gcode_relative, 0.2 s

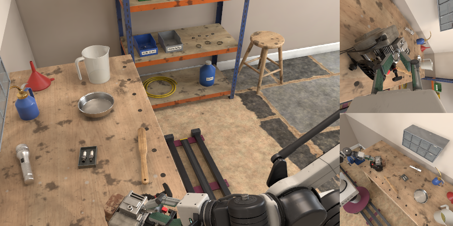R 502 -142 181, 66 -59 -48, 18 -49 85, 20. Camera 583 284 863, -22 -73 -65, -96 29 0

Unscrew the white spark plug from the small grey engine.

G91 G1 X0.0 Y0.0 Z0.0 A0.1 B-0.1 C-0.1 S0.4
